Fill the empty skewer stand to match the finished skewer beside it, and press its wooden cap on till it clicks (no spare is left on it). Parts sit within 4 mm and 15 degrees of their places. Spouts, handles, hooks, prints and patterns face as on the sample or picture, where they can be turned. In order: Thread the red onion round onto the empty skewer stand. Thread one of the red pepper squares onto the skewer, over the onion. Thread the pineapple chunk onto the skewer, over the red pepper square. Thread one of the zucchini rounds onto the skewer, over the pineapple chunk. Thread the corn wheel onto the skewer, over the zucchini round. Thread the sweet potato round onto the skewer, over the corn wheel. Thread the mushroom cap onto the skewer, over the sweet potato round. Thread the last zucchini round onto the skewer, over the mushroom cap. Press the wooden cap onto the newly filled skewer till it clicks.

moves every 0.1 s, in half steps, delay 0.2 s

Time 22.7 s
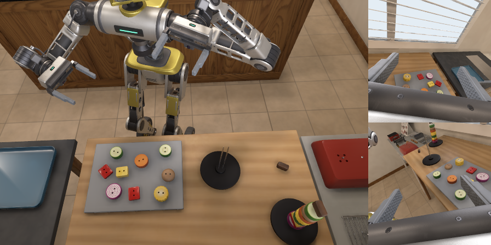C558 R412655382586534462458505409110e343689446 L490614366454525415411490545110e568649410

hold
B500500506
B500500520
L502500501 B500500538
R503500499 B500500553
L502500501 B500500561
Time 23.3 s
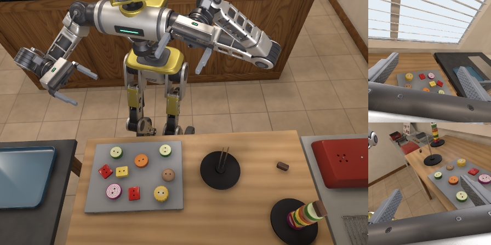C558 R415655380588534465462505408110e343689444 L494614368457525413410490542110e570649413

R502500501 L502500501 B500500561
B500500554
B500500539
L498500499 B500500520
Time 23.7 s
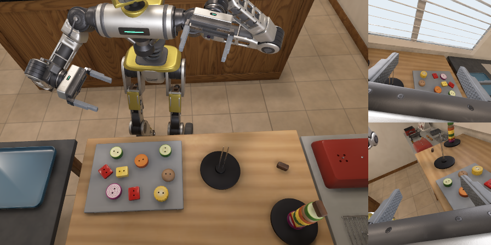C558 R432655375592534481479505402110e350689426 L512614377473525407404490525110e578650433

hold
R496500499 L496500499
hold
hold
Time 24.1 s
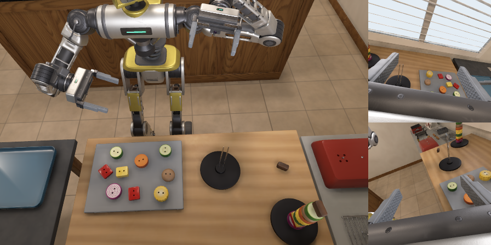C558 R437655374593534486484505401110e353689418 L517614380478525406403490520110e580650443

hold
L490502488503504499500
L482506474503506499496e510464531
Re500500500 L481508471503506499500e503474510
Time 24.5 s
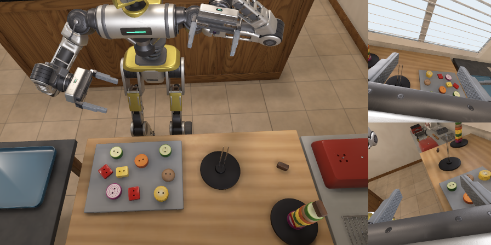C558 R436655374593534486484505401110e353689419 L516614380478525406403490521110e580649443

L481510471504506500500e494498464
L479508471504508500500e488514440
L476510472505508498500
L471516470503508497500
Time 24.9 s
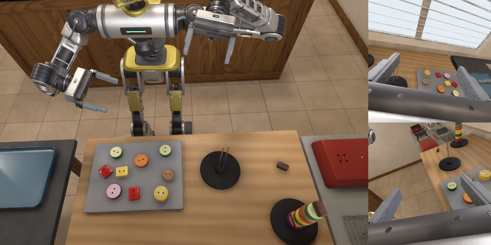C558 R437655374593534486484505401110e353689419 L512616373474528408404491525106e581645444

L453534455506512496497
L431556444510518495494
L418572450511520493500
L417580460511520493497
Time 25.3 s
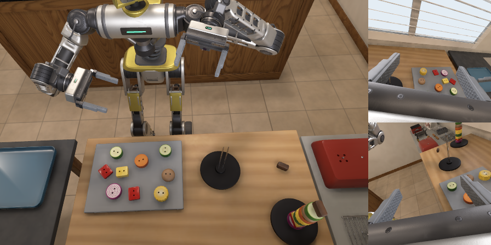C558 R437655374593534486484504401110e353689419 L504621365467533411406492532100e576649430

L417578458512522492500
L420574446512522492497
L422574441512522492500
L424574440510522491496
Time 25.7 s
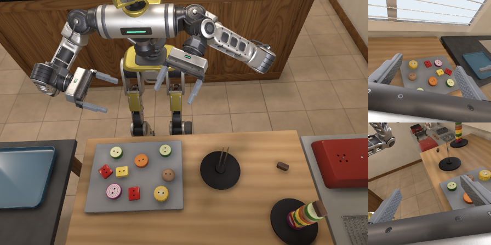C558 R437655374593534486484504401110e353689419 L486638355456542421411494546094e567657415

L424574440510522491500
L426576440510522491497
L428578441508522490500
L432580442508524490497
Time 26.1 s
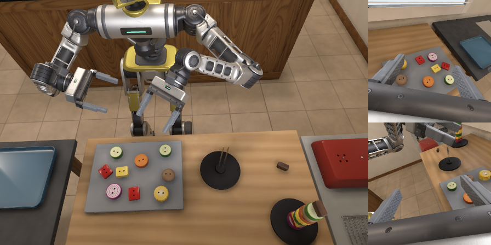C558 R437655374593534486484504401110e353689419 L469654342447551433420495559087e555664404

L431580444509524488500
L433582445509522488497
L435582446507522488500
L438584444507522488496
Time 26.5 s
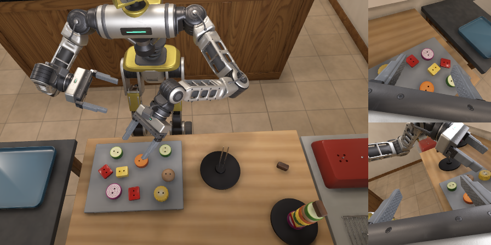C558 R437655374593534486484504401110e353689419 L454671330441560446431497572081e543669396

L438582444506520489500
L441576448506518489500
L452562456504516491500
L463548467503514493500
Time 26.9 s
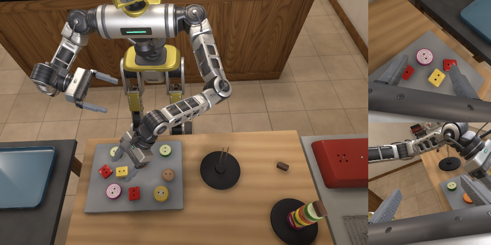C558 R437655374593534486484505401110e353689419 L440689319439568459443499582077e526671390

L479530477501508496500
L488516487501504498497
L496506494500500500497
hold
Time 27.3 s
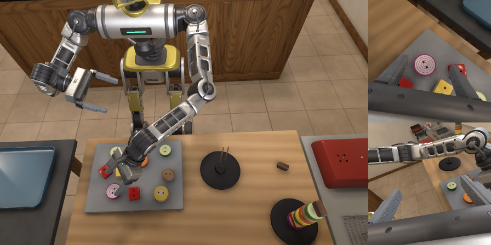C558 R436655374593534486484505401110e353689419 L433698313440572466451500587076e512669387

L501500498500500500500
hold
hold
hold
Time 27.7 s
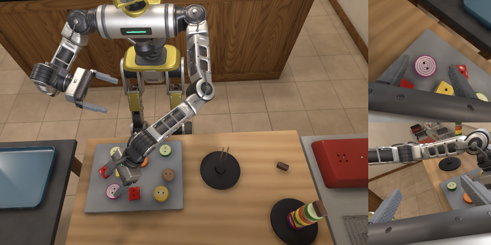C558 R437655374593534486484505401110e353689419 L433699312440572466451500587074e511669387

L496510499
L493522495500500500496
L490536492
L489542489
L488542491
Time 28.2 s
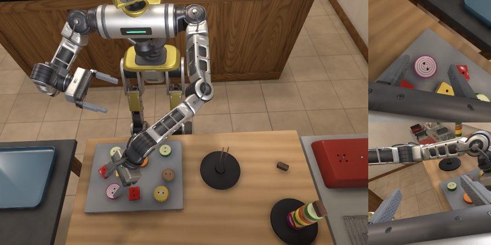C558 R437655374593534486484505401110e353689419 L432701312440572466451500587070e509669387

L491534495500500500497
L496528499
L500524500
L501514498
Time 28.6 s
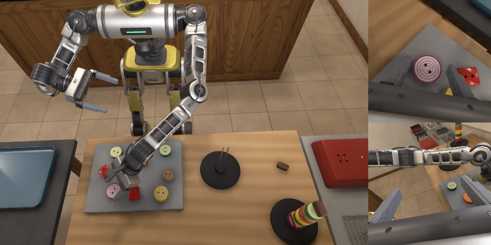C558 R436655374593534486484505401110e353689419 L430709310439572466451500587067e505671388

hold
hold
L500500500
L500500500500500500484
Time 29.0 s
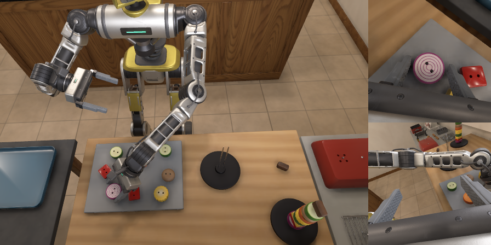C558 R436655374593534486484505401110e353689419 L430712310439572466451500587067e504672388

hold
hold
hold
L500498500500498500500
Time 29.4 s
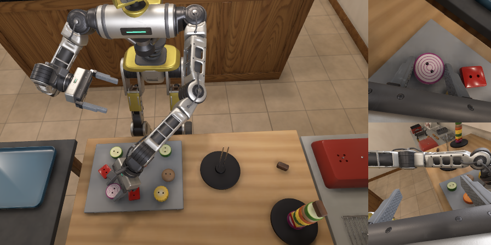C558 R437655374593534486484505401110e353689419 L430712310439572466451500587053e504672388

L500486500500492500497
L503470499500484500500
L511446498500472500500
L525432501500460500500
L551432513500452500500
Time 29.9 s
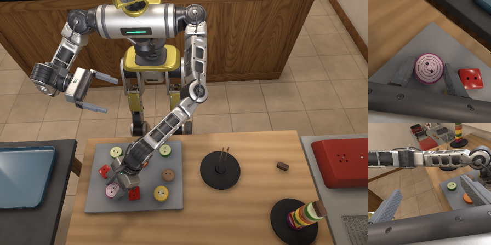C558 R437655374593534486484505401110e353689419 L430709310442572463446500584052e505672388

L577440523500446500500
L596448528500442500500
L602452530502440501500e563502515
L605454533501440503500
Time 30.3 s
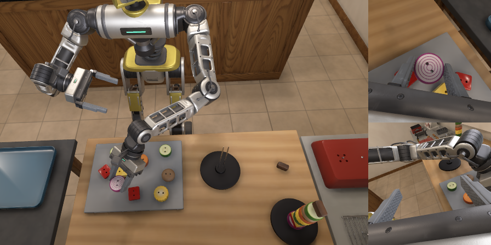C558 R436655374593534486484505401110e353689419 L440696312457572445421501562052e518669388

L607454534502440501500
L608454536502440501500
L608452536500438500500
L607454538501438498500e538458501
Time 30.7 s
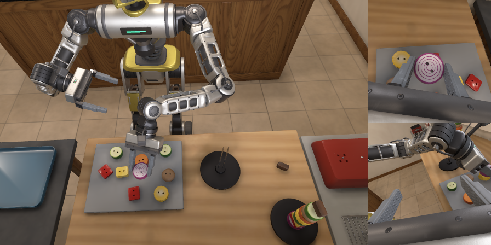C558 R437655374593534486484505401110e353689419 L462685319484572432403500523052e530668391

L607454538503440499500e544436502
L609454539503440499500e545424504
L608454543502438501500e545424511
L605454544502438501500e538420512
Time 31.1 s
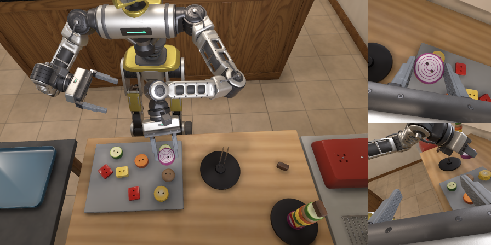C558 R436655374593534486484505401110e353689419 L485675327514571431402500479052e539661392

Re501502496 L602454542503442499500e536424518
L587462537503452499500e531434520
L569470528502462501500e523440519
L544482519502474501500e512456513
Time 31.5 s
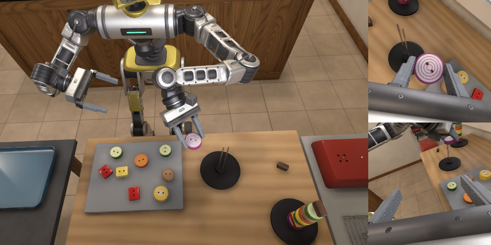C558 R437655374593534486484505401110e353690418 L507666336542571444420499440052e548645395

L524490511502484501500e507470509
L509496505e499488502
Le500500500
L500500500
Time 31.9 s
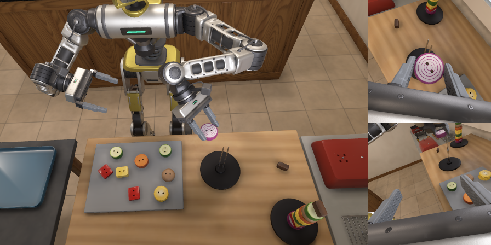C558 R437655374593534486484505401110e353689419 L517661341552572454434500425052e552635398

hold
L501500498500500500494
L510500491e504488506
L522500481500500500494e510476512
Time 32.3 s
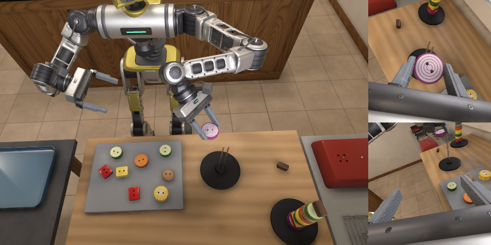C558 R437655374593534486484504401110e353689419 L518661341552572454435500424052e552635398

L535500470e513474516
L541502464500502500504e515480516
L541506464
L537508469
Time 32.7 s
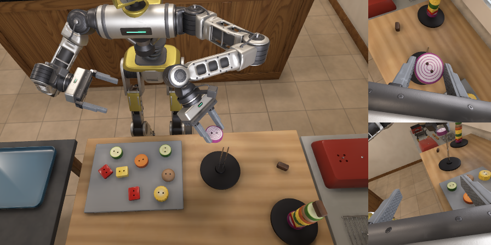C558 R436655374593534486484505401110e353689419 L522661337552572455435500424051e553631400

L525512479
L513512488
L505516493
L503522499
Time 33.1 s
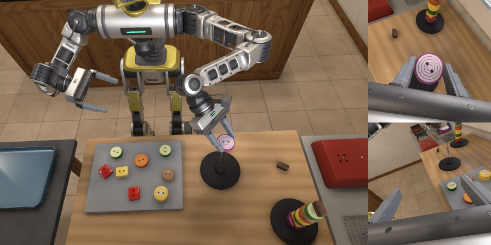C558 R437655374593534486484505401110e353689419 L529663331552572454434500425050e556631402

L500530500
L499538502
L500558500
L501578498
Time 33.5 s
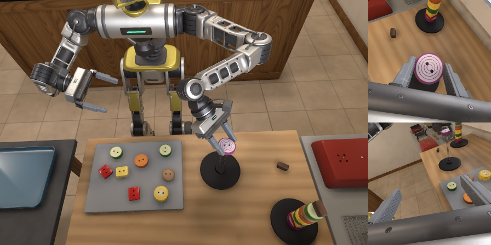C558 R436655374593534486484504401110e353689419 L530666330552572454434499425050e556633402

L500586500
L500586500
L500586500
L500586500
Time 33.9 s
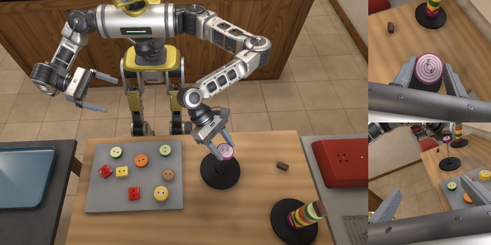C558 R436655374593534486484504401110e353689419 L530677330553571453434499425050e556638402

L500588500
L500588500e495528496
L500586500e495524496
L500580500
